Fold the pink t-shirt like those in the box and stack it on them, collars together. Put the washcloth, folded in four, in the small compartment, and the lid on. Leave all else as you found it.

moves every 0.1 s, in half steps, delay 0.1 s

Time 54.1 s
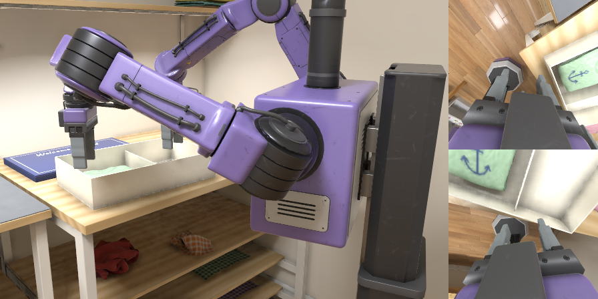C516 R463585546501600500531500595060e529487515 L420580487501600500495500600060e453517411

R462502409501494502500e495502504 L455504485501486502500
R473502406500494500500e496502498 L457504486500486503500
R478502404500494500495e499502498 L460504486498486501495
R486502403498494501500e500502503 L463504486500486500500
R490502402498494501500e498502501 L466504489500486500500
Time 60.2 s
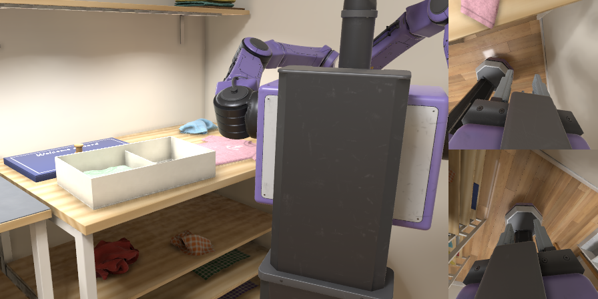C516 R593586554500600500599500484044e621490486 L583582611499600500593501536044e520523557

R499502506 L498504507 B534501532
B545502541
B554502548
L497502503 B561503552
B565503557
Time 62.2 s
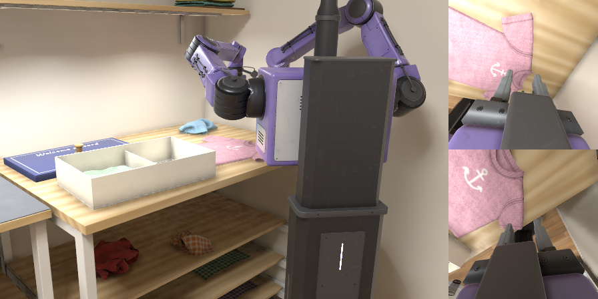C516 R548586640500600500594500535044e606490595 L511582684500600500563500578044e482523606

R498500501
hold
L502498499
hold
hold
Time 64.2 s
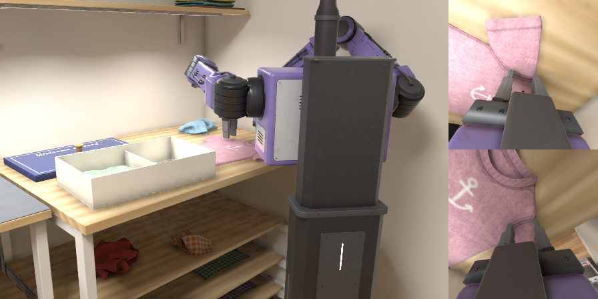C516 R541613642500600500596500528041e599506610 L507613688500600500557500582041e482538610

Re501506504
hold
hold
hold
R502506499 L500504500
R502510499 L501508502501500502500
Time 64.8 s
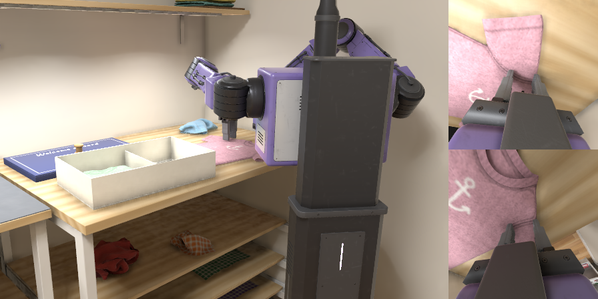C516 R540614642500600500596500528041e599508612 L507614688500600500557500582041e482540610

R502514499 L500512500
R500512500 L500512500
R500510500 L500510500
hold
hold
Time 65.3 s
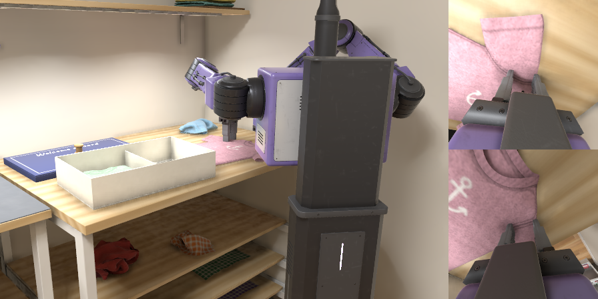C516 R541616642500600500596500528041e598509612 L507616688500600500557500582041e482540610

R500504500500500500490 L500504500500500500490
R500504500500500500490 L500504500500500500490
L500504500500500500503
R503502500500500500503
R503502500500500500495 L500504500500500500490
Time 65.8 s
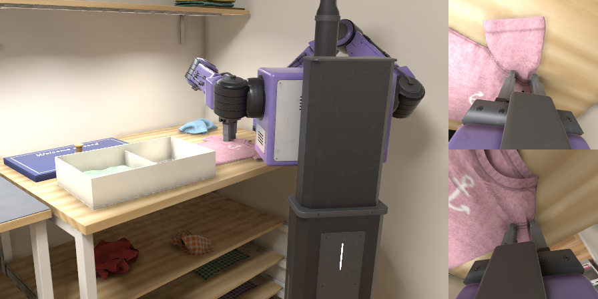C516 R540616642499600500596501528031e599509612 L507616688500600500557500582034e482540610

L500504500500500500490
L500504500500500500496
R500504500 L501504502500500500503
R500504500499500498491 L501504502500500500492
L500504500500500500490
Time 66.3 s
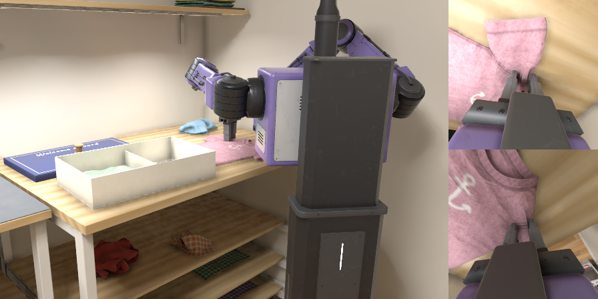C516 R541616642499600500596501528018e599509612 L507616688499600500557500582025e482540610

R500504500499500498503
L498504501500500500503
hold
hold
hold
R500504500500500500490 L500504500500500500490
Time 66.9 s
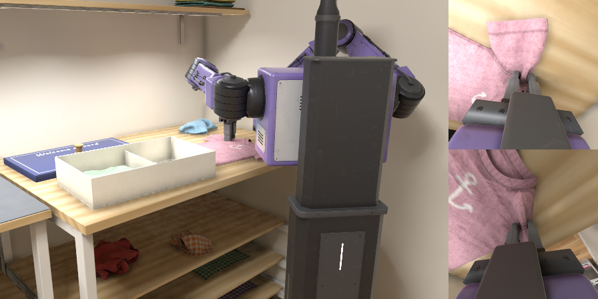C516 R541616642500600500596500528021e599509612 L507616688499600500557500582020e482540610

R502504499500500500490 L500504500500500500490
R502504499500500500490
hold
hold
R501504502499500498496 L500504503500500500497
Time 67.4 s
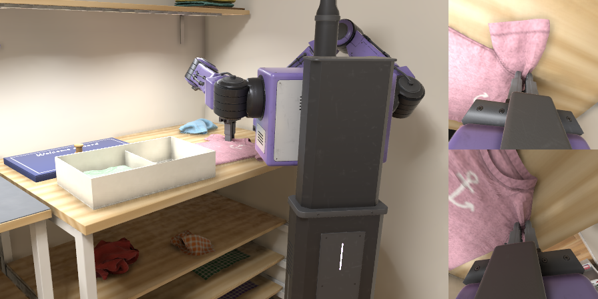C516 R540616642499600500596501528011e599509612 L507616688500600500556500583011e482540610

L500504503500500500497
hold
hold
hold
hold
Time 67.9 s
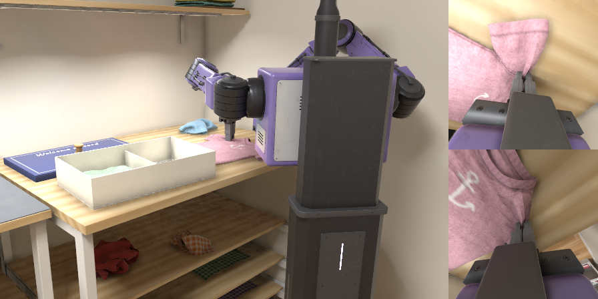C516 R541616642500600500596500528006e599509612 L507616688500600500556500583008e482540610

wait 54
R502500499 L500500500
R502492499e500488500 L500492500e500488500
R500476500e500474500 L498476501e500474500
R500458500500500500495e500458500 L498458501e500458500
R499444498e502446499 L500442500500502500495e500448500
R500436497e503440497 L502434499e499440498
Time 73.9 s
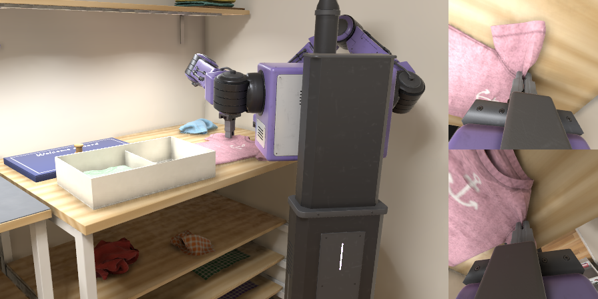C516 R541612642500600500596500528003e599505612 L507612688500600500556500583007e482537610

R500438500e502442499 L500438500e500442500
R501444502e502444499 L500444500e500444500
R500448500e500446500 L500450500e500448500
R500446500e500444500 L500446500e500446500
R502442499e502442499 L500442500e500444500
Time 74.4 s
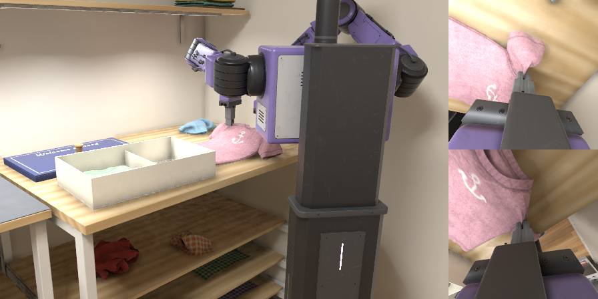C516 R541599642500600500596500528003e599493612 L507599688500600500557500582003e482525610

R502444499e502444499 L500442500e499444498
R502448499e500448500 L500448500e500446500
R500450500e498450501 L502452499e500448500
R500448500e500448500 L500448500e500448500
R500448500e500448500 L500448500e500448500
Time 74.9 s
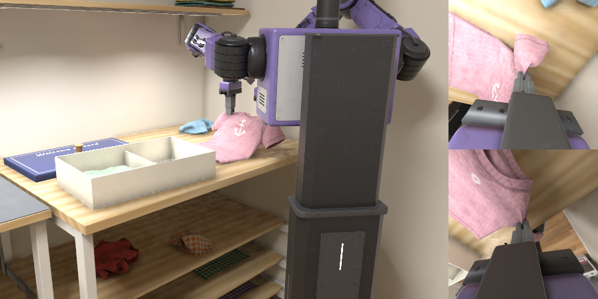C516 R541587642500600500596500528003e599481612 L507587688500600500557500582003e482513610

R500454500e498450501 L500452500e500452500
R500464500e495458504 L500464500e501458502
R500480500e497474503 L500480500
Re498488501
hold
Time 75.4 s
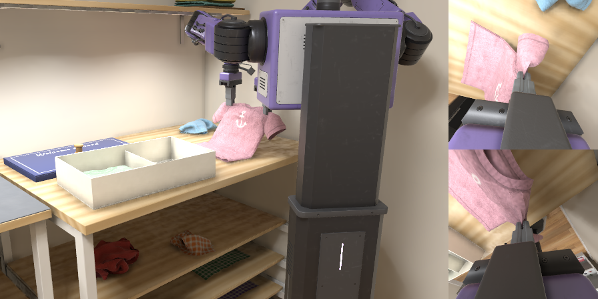C516 R541579642500600500596500528003e598472612 L507579688500600500557500582003e482503610

hold
hold
hold
hold
hold
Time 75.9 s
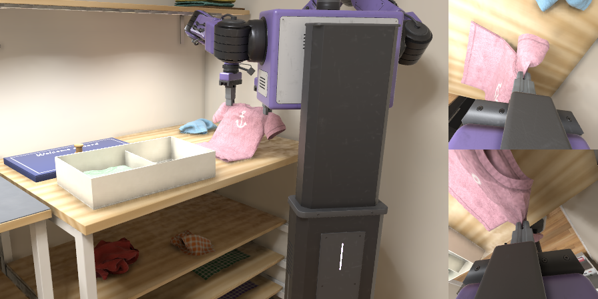C516 R541579642500600500596500528003e598471612 L507579688500600500557500582003e482503611

hold
hold
hold
R501490494502498499500 L501490494
R500480490502496499500 L500480490
R499466483500490500500 L497464484500502500500
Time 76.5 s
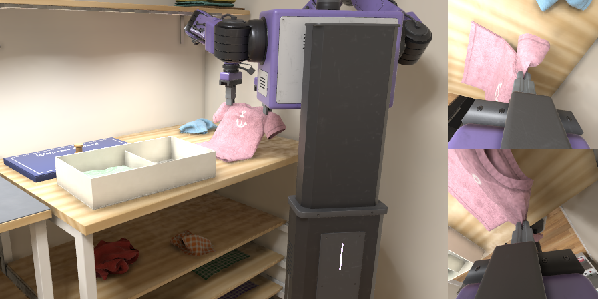C516 R541579642500600500596500528003e598471612 L507579688500600500557500582003e482503610

R498454476500488500500 L494454477
R498440468500484500500 L493442469500504500500
R498432466500482500500 L492432465500506500500
R497426464500478500500e530464480 L490426462500506500500
R498426466499476498500 L487424459500506500500
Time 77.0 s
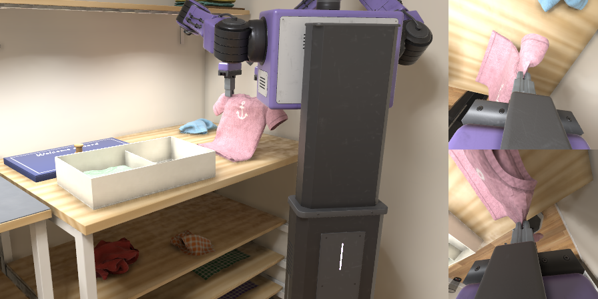C516 R540567637500600501592500538003e601464608 L506567682500600501559500580003e476495607

R499426470499474498500 L486426457499506498500
R499430477499474498500 L483430457499506498500
R500436484502470499500 L480436457499502498500
R501444492503468497500 L479444458502498499500
R502452499505468493500 L478450461502490499500
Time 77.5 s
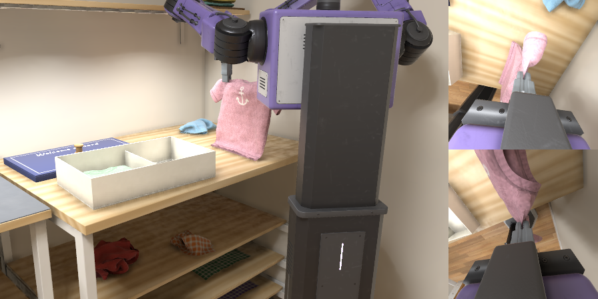C516 R540554631500600501584500554003e608458604 L503554674500600501562499578003e467486598

R503456503506468492500 L478456464503486497500
R504460505506468492500 L477460465503484497500
R505460506508468494500 L477462465503484497500
R506464508508468494500 L477464465503484497500
R506466508508468494500e514496499 L478466466503484497500
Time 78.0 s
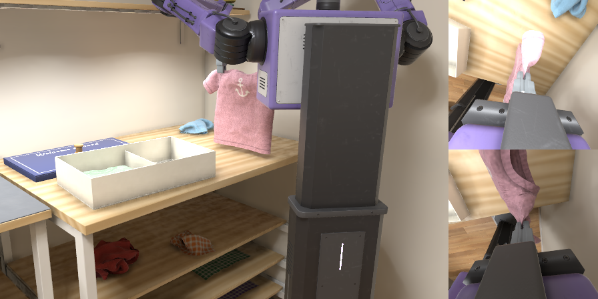C516 R540543632504600506567493574003e611455602 L497543665502600504554496584003e460481589

R506472508508466494500e514498501 L476470468503482497500
R506476508508466494500e513498503 L478474469503482497500
R508480509509468492500e511498501 L477480472503482497500
R508486509509468492500e508498501 L478486474505484496500
R504490512511468494500 L477490478506480498500
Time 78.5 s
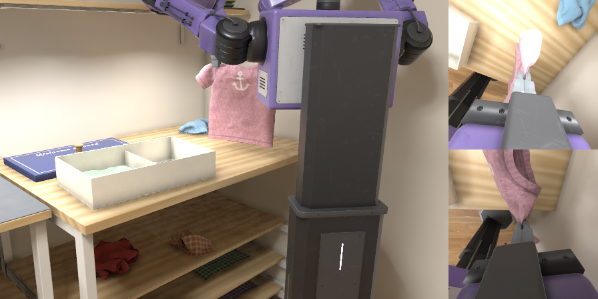C516 R542538634506599513549486586003e613454602 L493538659503600507543493590003e453479581

R503494516513470494500 L475494479509478498500
R499496524517472496500 L475496482512474498500
R494498531519472498500 L475498485512472498500
R489498537519472498500 L471498487513472500500
R486498543519472498500 L471496490513472500500
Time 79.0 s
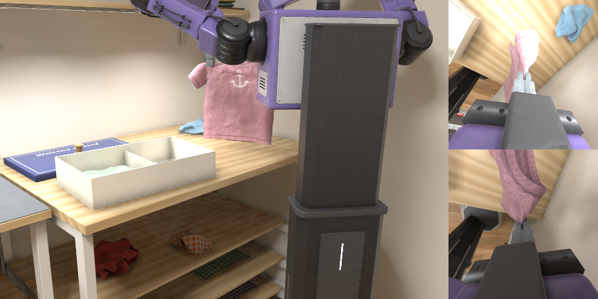C516 R542536638505596526526474593003e614454602 L487536654503599515525485596003e447481573

R482498551519472498500 L470498491513472500500
R479498553519472498500 L469496494513470500500
R476498556519470498500e495518519 L469498494512470498500
R473496558520470499500 L471498496512470498500
R471496560520470499500 L472498497513472500500
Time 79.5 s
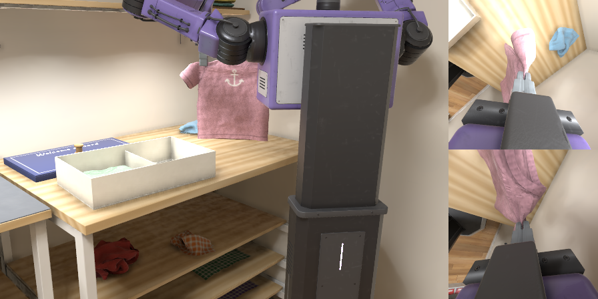C516 R537536649500592539505461592003e613456604 L481536652499597524504476597003e443484565

R471496560520472499500 L475498497513472500500
R472498557519472498500 L477498501513472500500
R470496555520472499500 L480498501513472500500
R469496554520472502500e499522521 L481498502513472500500
R468496552519472505500 L481498502511472501500
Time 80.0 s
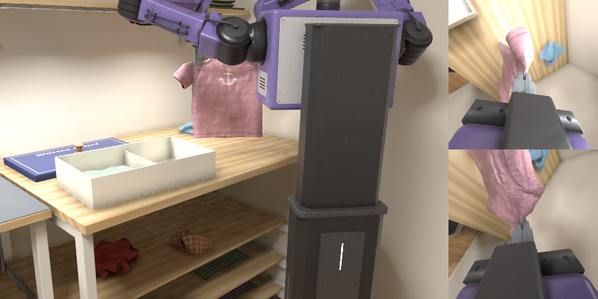C516 R531535662491586551486449585003e611461608 L475536652494594533484467593003e440487561

R466498551519472508500 L484498503510472502500
R466498551519472510500 L484500503509470505500
R465500552519472510500 L484500503509470505500
R463498553519472510500 L484500503509472505500
R461500553518472509500 L484500503509472505500
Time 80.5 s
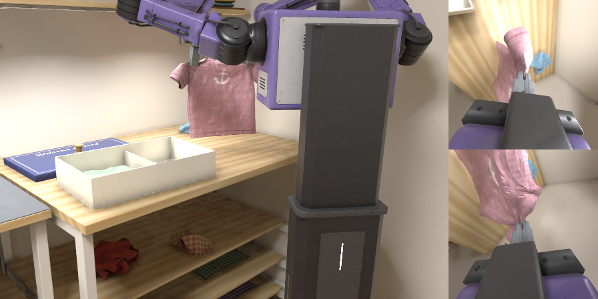C516 R524535672477578558474438574003e612465613 L472536653485592537467460586003e439488559

R461500553518472509500e504538530 L484500503509472505500
R459500551518470509500 L485502504509472505500
R459502554519472510500 L485502504509472505500
R458502553517472512500 L487502506508472506500
R456502554517472512500 L488500504508472506500
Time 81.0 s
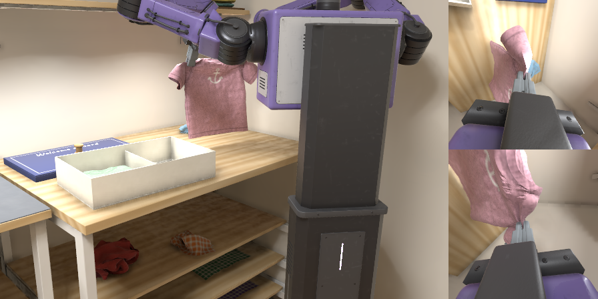C516 R515535683460569560464427559003e612473619 L469536653474588539452453574003e440487560

R460500549516474510500 L488500504508474504500
R464500542515478509500 L490502503507478502500
R473500533512482506500 L493502504505482503500
R478500523509486505500 L496500501504488502500
L497500500503492503500
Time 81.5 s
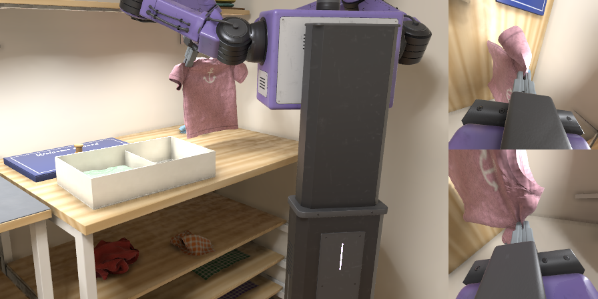C516 R506536693444559558459419542003e609482623 L466536655463585538441448561003e441485563

R495498507
hold
hold
hold
hold
